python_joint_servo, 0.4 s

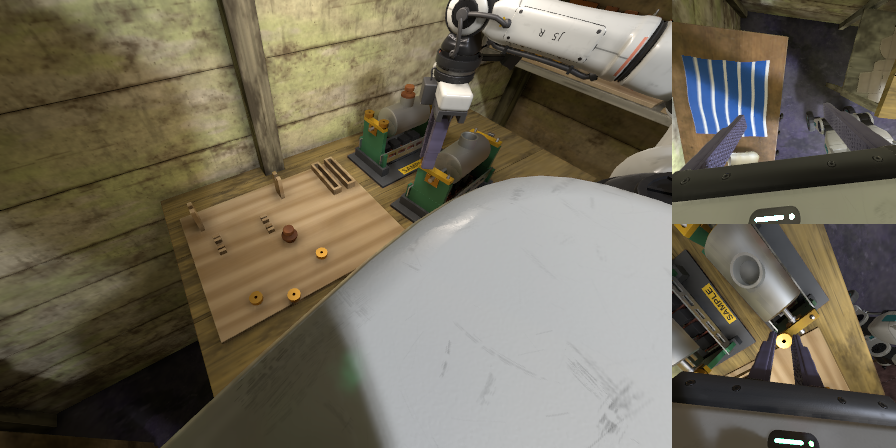R joints 78 99 -73 104 -87 94 148, 323 -543 163, 0 0 -100, -61 79 0, 25. L joints -34 128 38 86 121 -90 19, 466 398 295, 0 0 -100, 0 -100 0, 128. Torso joints 383. Base. Head -46 50. Camera 124 -55 527, 45 -46 -77, -72 -70 0
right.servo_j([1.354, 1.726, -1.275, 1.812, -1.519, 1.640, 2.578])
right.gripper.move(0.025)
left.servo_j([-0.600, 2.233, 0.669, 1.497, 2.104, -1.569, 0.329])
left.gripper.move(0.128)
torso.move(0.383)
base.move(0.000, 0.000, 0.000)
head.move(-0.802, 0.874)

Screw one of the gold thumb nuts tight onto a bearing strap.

right.servo_j([1.353, 1.726, -1.274, 1.812, -1.518, 1.640, 2.592])
right.gripper.move(0.035)
